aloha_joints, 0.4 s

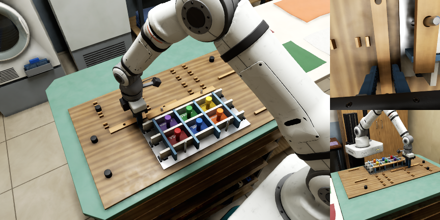R joints -12 47 95 0 37 114, 623 117 23, 1 0 -100, -98 21 -1, 26. Torso joints 564. Base. Camera 119 373 719, 51 -39 -77, -65 -76 -5
[-0.206, 0.824, 1.667, -0.007, 0.642, 1.990, 0.24, 0.564, 0.000, 0.000, 0.000]

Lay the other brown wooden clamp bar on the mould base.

[-0.206, 0.822, 1.666, -0.007, 0.645, 1.990, 0.09, 0.564, 0.000, 0.000, 0.000]
